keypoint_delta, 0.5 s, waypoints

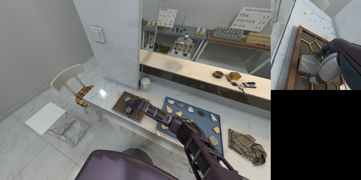R -47 636 318, -1 100 1, -64 -2 77, 25, tips 13 13 104, 13 65 105, 5 37 55, -9 35 49, -18 35 44. Base. Camera 688, 0 79 62, 100 0 0

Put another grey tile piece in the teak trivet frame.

R501510501491500512509500489t501508499i501492499m500500500r500500500l500500500
